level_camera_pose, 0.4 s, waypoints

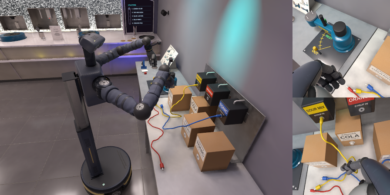R 138 591 1082, -35 60 72, 84 54 -3, 96, tips 15 -12 123, 24 105 124, 6 106 125, -10 40 66, -21 39 59. L 74 591 1399, 11 87 -47, -34 -41 -84, 44, tips 15 -17 124, 21 -76 126, 4 -77 125, -12 -77 121, -28 -79 109. Base. Camera 1015, 0 56 83, 100 0 0
R535648520465560572584554497096t500500500i500500500m500500500r500500500l500500500 L519648600511587453466459416044t500500500i500500500m500500500r500500500l500500500 B500500500

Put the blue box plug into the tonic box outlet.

R527664531474582551585545471096i499500500
